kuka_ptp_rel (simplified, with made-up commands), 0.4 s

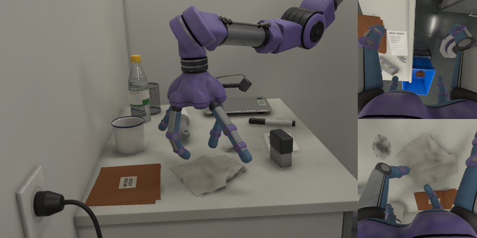R joints 49 15 50 54 -126 46, 722 -424 52, -1 1 -100, 98 -20 -2, 62, tips 0 -41 179, 146 0 157, 0 41 179, -144 0 159. L joints 55 0 61 112 158 -158, 737 258 187, 0 0 -100, 0 -100 0, 195, tips 0 110 179, 110 0 179, 0 -110 179, -110 0 179. Camera 1394 99 408, -72 -62 -32, -64 77 -6

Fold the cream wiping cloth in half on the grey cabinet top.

R: PTP_REL {A1 -0.31, A2 -0.23, A3 -2.23, A4 -2.54, A5 3.98, A6 -2.61}
R: GRIP(67.4)
R: SET_thumb({thumb_x 0.0, thumb_y -3.0, thumb_z -0.2})
R: SET_middle({middle_x 0.0, middle_y 2.6, middle_z -0.1})
